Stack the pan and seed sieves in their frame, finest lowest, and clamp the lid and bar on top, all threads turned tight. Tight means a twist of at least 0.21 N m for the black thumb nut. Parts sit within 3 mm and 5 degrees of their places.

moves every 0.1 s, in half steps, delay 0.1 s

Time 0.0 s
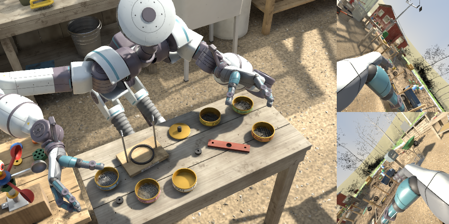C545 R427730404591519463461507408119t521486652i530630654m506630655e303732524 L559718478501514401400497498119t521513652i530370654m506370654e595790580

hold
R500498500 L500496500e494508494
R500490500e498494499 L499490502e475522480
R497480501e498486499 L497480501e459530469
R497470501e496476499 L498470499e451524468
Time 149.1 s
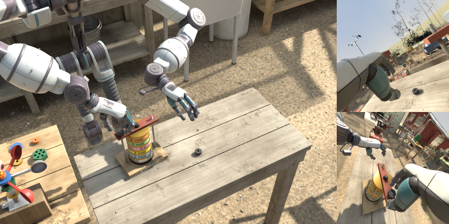C545 R438763492500600499600500496047t521525653i534592655m509592655e322640494 L507788530545579457443562554059t522482654i533403655m509402654e519757672

R498502499502466501500e444594478
R497498497500462500500e441608480
R497500495500462500500
R499502497500462500500
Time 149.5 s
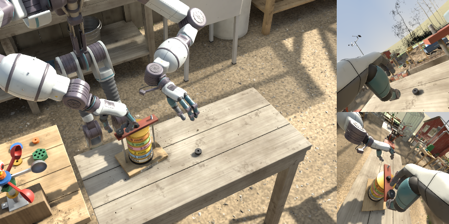C545 R438764492500600499598501519047t521525653i534592655m509592655e314654491 L507788530545579458443562555059t522482654i533403655m509402654e519757672

R503498499501462498500
R502500501501450498500e509554492
R501502498502436501500
R502500494500424500500
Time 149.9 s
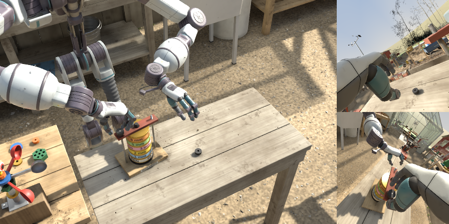C545 R438763492500600500584500555047t521525653i534592655m509592655e314671488 L507788530545579457443562554059t522482654i533403655m509402654e519757672

R502506494502408501500e574542483
R504504495499394502500
R509500499499388502500e619516488
R509498499499386502500e623506496
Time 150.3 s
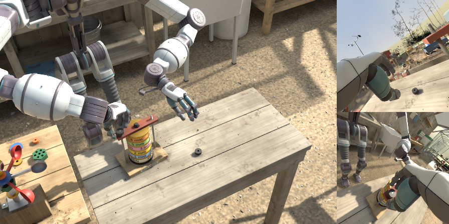C545 R438764491501600500528499596047t521525653i534592655m509592655e331678485 L507788530545579458443562555059t522482654i533403655m509402654e519757672

R507498498499386502500e623498502
R504502499497386503500e617490507
R504500499497386503500e609474513
R506500500497390503500e594470514
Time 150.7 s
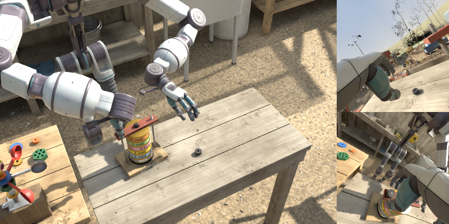C545 R439764491502600502449500586047t521525653i534592655m509592655e353677486 L507788530545579458443562555059t522482654i533403655m509402654e519757672

R504498499497426503500
hold
R497500497495494503500
hold
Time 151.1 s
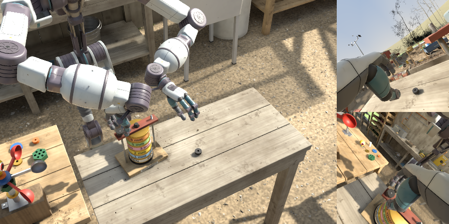C545 R440763491500600501424500565047t521525653i534592655m509592655e360674487 L507788530545579457443562554059t522482654i533403655m509402654e519757672

hold
R502508501t500502500i500499500m500498500
R502514501t500505500i500495500m500495500
R500516500t500509500i500492500m500492500
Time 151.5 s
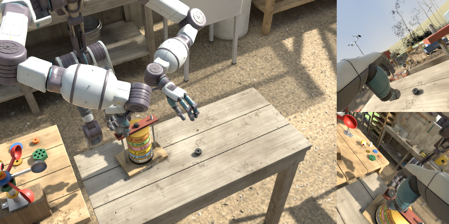C545 R440765491500600500424500565043t521526653i534590655m509590655e361675488 L507788530545579458443562555059t522482654i533403655m509402654e519757672

R498512499t500511500i500490500m500490500
R500506500t500501500i500499500m500499500
R500504500500502500500t501507498i499497499m500496498
R501502498500516500500t502518494i499492497m500491496
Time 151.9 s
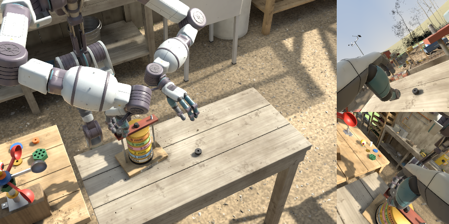C545 R439767491500600500424500565030t521534653i534584654m509584655e361676487 L507788530545579457443562555059t522482654i533403655m509402654e519757672

R499504497500534500500t503532488i498485495m499484493e480504498
R499504497500562500500t503530488i498485495m499484493
R496502499500584500500t504530489i498484496m499482494e438508491
R494502500501598498500m499482493
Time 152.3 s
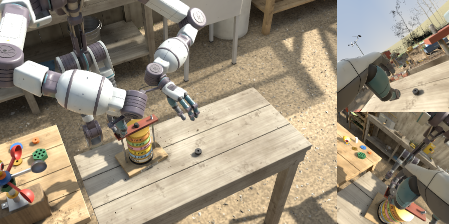C545 R439767491499600500455500590021t521540651i533580653m509583653e354678486 L507788530544579457443562555059t522482654i533403655m509402654e519757672

R496502501501600498500m499482494e406502492
R496502501501600498500t504530488i498485495
R496502501501600498500e396494499
R495504503501600498500
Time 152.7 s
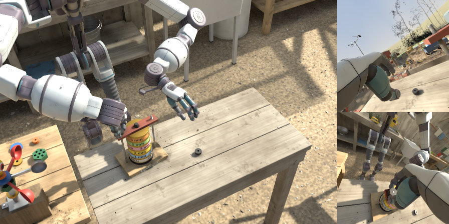C545 R438767491499600500524501597020t521540652i534579654m508581654e334678485 L507788530544579457443561555059t522482654i533403655m509402654e519757672

R497502503501600498500e399480509
R497502503501598498500
R497502503499594497500e424454514
R498502506499580497500
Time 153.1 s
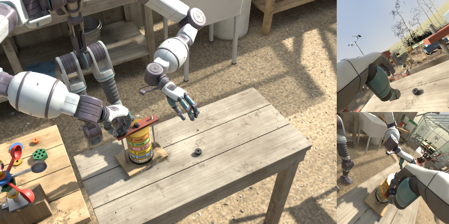C545 R438767492499600500581501559020t521540652i534579654m508581654e317671488 L507788530544579457443562555059t522482654i533403655m509402654e519757672

R499502504501566498500e473438513
R499502504501558498500
R499502504500552500500
R499502504500540500500e533412514
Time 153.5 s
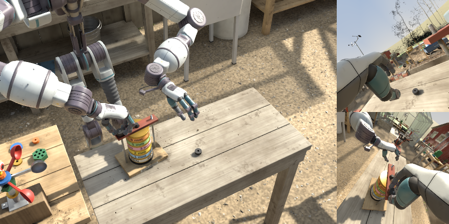C545 R438767492500600500598500519020t520540652i534579653m508581654e315657490 L507788530545579457443562555059t522482654i533403655m509402654e519757672

R499502504500528500500
R499502502498524499500e550426515
R497504503499524502500e542442513
R499502504499524502500e517470507
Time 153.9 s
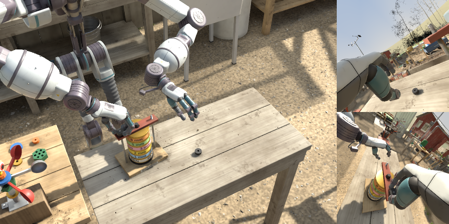C545 R438767492500600500600500500020t520540652i534579653m508582654e323642493 L507789530545579458443561555059t522482654i533403655m509402654e519757672

R499502504499524502500t507530488
R499504504500524500500
R498504506500532500500
R500504506499546502500
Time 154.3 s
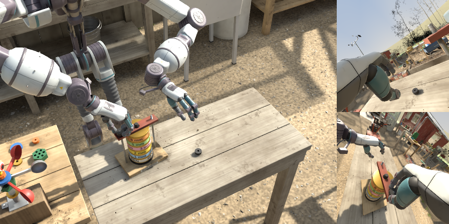C545 R438767492500600500599500484020t521540652i534579653m508581654e320645492 L507788530544579458443561555059t522482654i533403655m509402654e519757672

R501504504499558502500
R503504505499570502500
R503504505499584502500e521552486
R503504505497594501500e557534484
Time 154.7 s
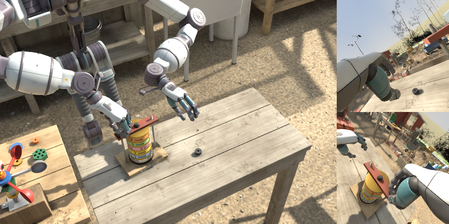C545 R439767493500600501577501437020t521540652i534579654m508581654e315663489 L507788530545579458443562555059t522482654i533403655m509402654e519757672

R505504506497598501500e584522484
R505504504497600501500
R506504502499600502500e610518490
R506504502499600504500
